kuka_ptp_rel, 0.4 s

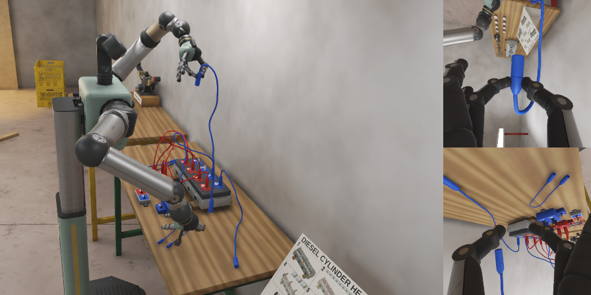R joints 77 120 -108 110 -40 35 -59, 283 -497 179, 40 55 -73, -80 60 1, 34, tips 0 -27 145, 23 101 131, 0 25 147, -23 102 129. L joints 136 5 -75 86 -51 31 34, 366 -272 727, 8 -77 -64, 100 10 0, 10, tips 0 14 144, 23 -78 145, 0 -14 145, -23 -77 145. Torso joints 885. Base. Camera -190 -1623 1026, 42 82 -38, 90 -42 9

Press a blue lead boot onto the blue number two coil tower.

R: PTP_REL {A1 0.00, A2 0.06, A3 0.00, A4 0.06, A5 0.00, A6 -0.02, A7 -0.02}
R: GRIP(34.1)
L: PTP_REL {A1 0.14, A2 0.27, A3 0.39, A4 0.08, A5 -0.07, A6 -0.17, A7 0.33}
L: GRIP(0.1)
